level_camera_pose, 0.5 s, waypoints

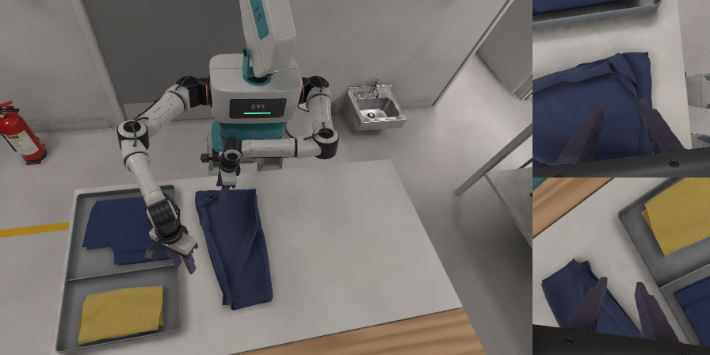R -145 1012 334, 16 97 -18, -87 22 45, 44. L -59 1086 657, -16 99 -3, -21 0 98, 55. Base. Camera 1194, 9 83 56, 99 -11 0
R464753334516597482413522545044 L485771414484599497479500598055 B500500500

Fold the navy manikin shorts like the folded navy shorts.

L476786418484599496479501598055
